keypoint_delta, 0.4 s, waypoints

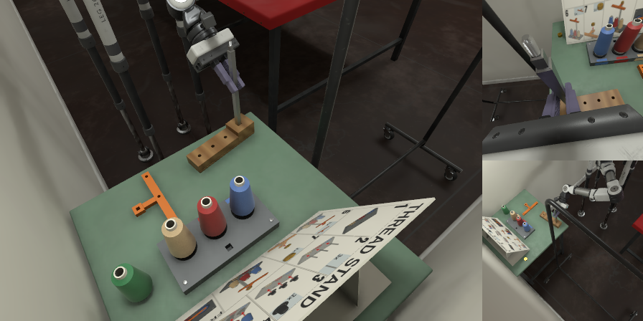R -40 424 560, 51 66 -55, -73 0 -68, 12. Base. Camera 1379, -5 79 62, 100 7 0

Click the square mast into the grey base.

R510471461492498490508498506 B500500500
